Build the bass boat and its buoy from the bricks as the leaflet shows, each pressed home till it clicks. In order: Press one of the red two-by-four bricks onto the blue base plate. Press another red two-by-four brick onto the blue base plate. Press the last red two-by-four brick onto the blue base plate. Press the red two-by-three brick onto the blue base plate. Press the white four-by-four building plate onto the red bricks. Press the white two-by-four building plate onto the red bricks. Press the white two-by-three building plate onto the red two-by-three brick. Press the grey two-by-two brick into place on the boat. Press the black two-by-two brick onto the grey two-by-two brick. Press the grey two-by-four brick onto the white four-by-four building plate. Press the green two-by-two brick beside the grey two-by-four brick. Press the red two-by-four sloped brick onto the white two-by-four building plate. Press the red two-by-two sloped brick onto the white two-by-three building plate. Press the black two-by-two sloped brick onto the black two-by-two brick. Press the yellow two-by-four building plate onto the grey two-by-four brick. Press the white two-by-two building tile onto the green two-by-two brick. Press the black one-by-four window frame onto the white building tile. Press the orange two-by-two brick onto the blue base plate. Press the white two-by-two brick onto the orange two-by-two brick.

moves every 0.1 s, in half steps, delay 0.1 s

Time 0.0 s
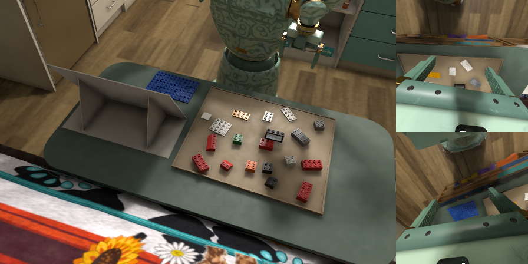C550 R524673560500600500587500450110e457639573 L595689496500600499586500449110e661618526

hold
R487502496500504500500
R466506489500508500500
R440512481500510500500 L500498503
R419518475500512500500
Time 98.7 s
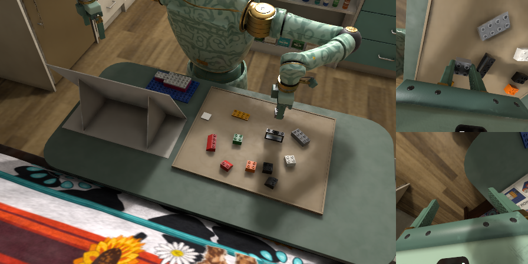C550 R406694545500600500564500423110e386660611 L575718459501600500485500401030e635671498

L396498533500508503500
L395498537499508501500
L399498541500508500500e429500421
L402498547501508501500
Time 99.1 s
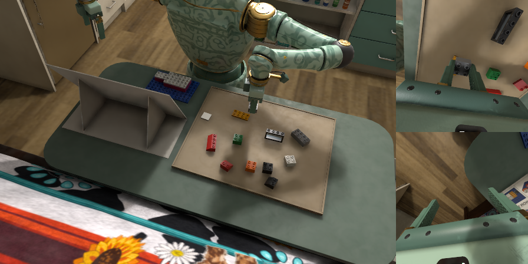C550 R406694545500600500564500423110e386660611 L552718466501600500479500402030e622672480

L405496553501508501500
L405498558500508500500
L408498561500508500500
L412498565500508503500
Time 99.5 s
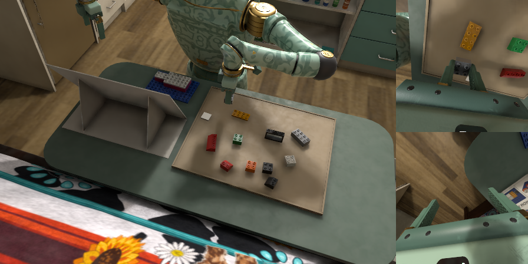C550 R406694545500600500564500423110e386660611 L531717479501600500473500404030e601671466

L416498569500506503500
L419498572501506501500
L421500576500508500500
L425506575499508501500
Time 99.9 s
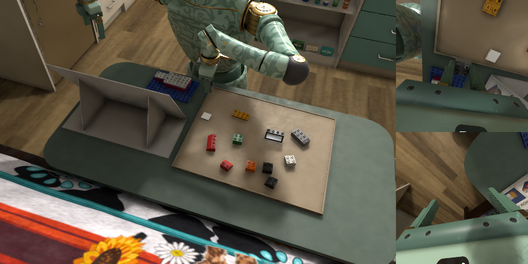C550 R406694545500600500564500423110e386660611 L513717494501600500468500405030e575667458

L432514573500508503500
L452522556501508501500
L471526536501506501500
L486518517
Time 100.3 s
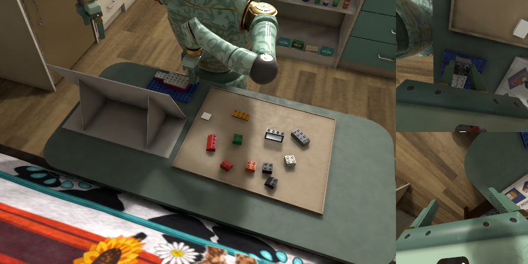C550 R406694545500600500564500423110e386660611 L502722507500600500463500407030e556668458

hold
hold
hold
L501504499501502501500
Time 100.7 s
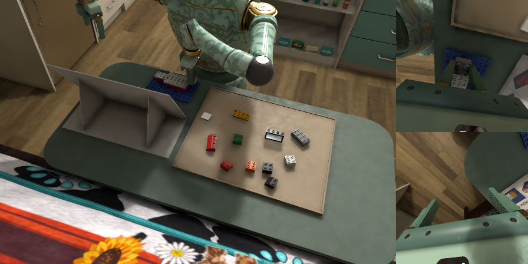C550 R406694545500600500564500423110e386660611 L501722507500600500463500407030e555669458

L501510499
L500516500
L500520503
L500520503
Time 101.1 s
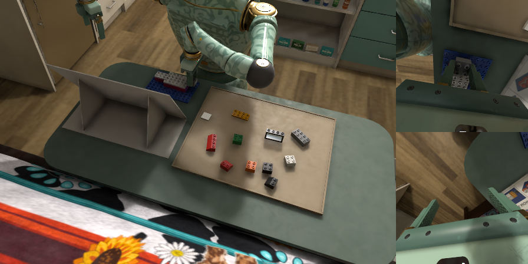C550 R406694545500600500564500423110e386660611 L501726507499600501462500408030e555672458

L499518501e497526500
L499516501e503524497
L500514500
L501512501
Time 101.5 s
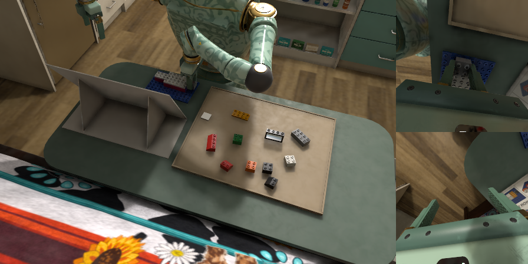C550 R406694545500600500564500423110e386660611 L501730507499600501462500408030e555677458

L501512501
L501508501501500501500
hold
L500500500
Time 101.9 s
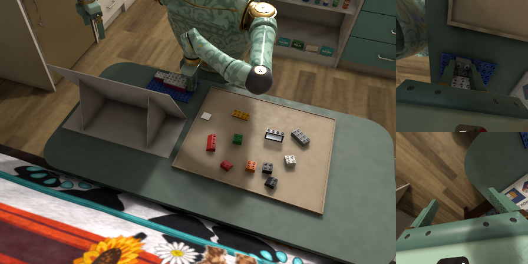C550 R406694545500600500564500423110e386660611 L501732507498600501462501408030e556678458

hold
hold
L500506500499500499500
L500512500
L500516500
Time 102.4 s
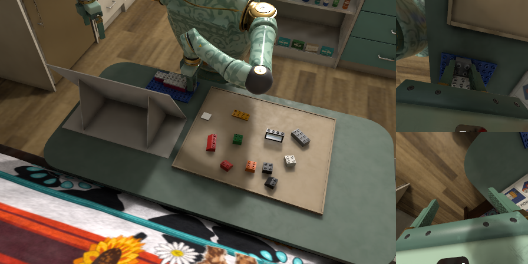C550 R406694546500600500564500423110e386660611 L501732507499600501462500408030e555679459

L500514500
L501514501
hold
L501508501
L500502500499500499500
L500500500
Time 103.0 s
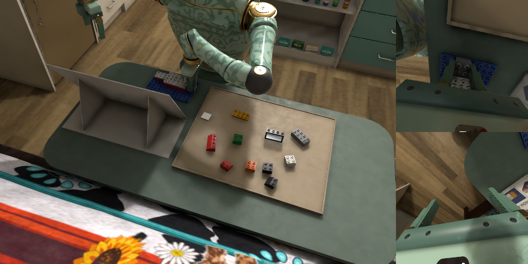C550 R406694545500600500564500423110e386660611 L501732507499600501462500408030e555678458

hold
hold
L501500501500500500512
hold
hold
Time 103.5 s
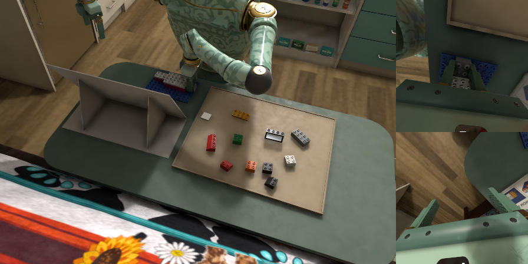C550 R406694545500600500564500423110e386660611 L501732507499600501462500408042e555679458

hold
L501486499
L501460499
L512442481499508499506
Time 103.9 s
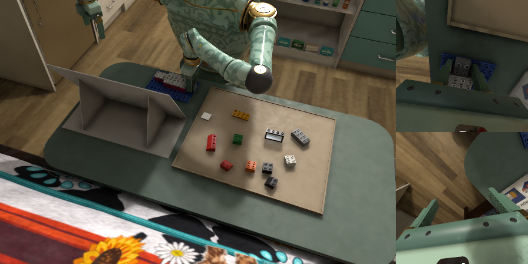C550 R406694545500600500564500423110e386660611 L501729507499600501462500408042e556675458

L530440454499520499500
L547454431500530500500e593492495
L554474418500534500500e605516501
L556490413501534499500
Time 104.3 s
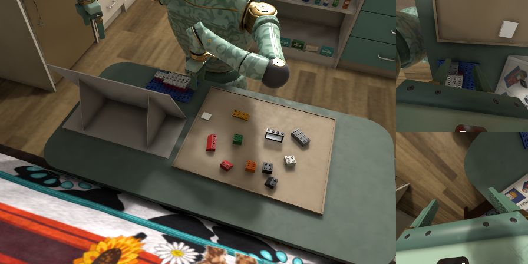C550 R406694545500600500564500423110e386660611 L510719494499600500444500417048e573672458

L559498410501534499500
L561502411500536500500
L559502410499534499500
L561502408499534499500
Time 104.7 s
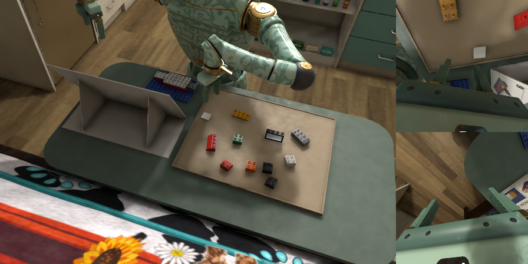C550 R406694545500600500564500423110e386660611 L523719474499600501425500434048e594676462

L559502410499536499500
L561502408497536500500
L559502407497534500500
L559502407499534499500
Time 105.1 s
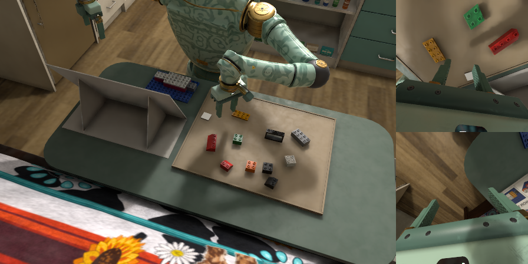C550 R406694545500600500564500423110e386660611 L536719455499600501410500456048e606679468

L559500407499534499500
L561500408499534499500
L561502408497536500500
L561502408497536500500
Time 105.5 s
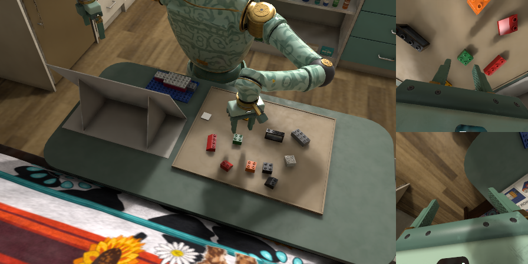C550 R406694545500600500564500423110e386660611 L549719435500600501402500481048e609681471

L561502406499534499500
L558504408499534499500
L558508411497534500500
L550514426497532500500e474524489
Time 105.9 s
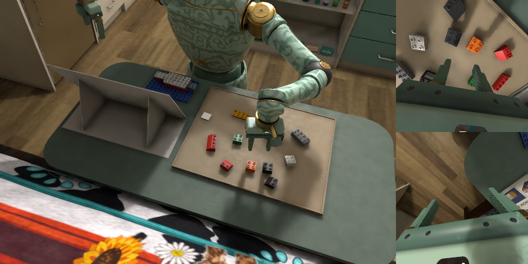C550 R406694545500600500564500423110e386660611 L562720416499600501400499507048e606683469

L534522447499528499500
L519522471497520497500
L508510489
L503502497
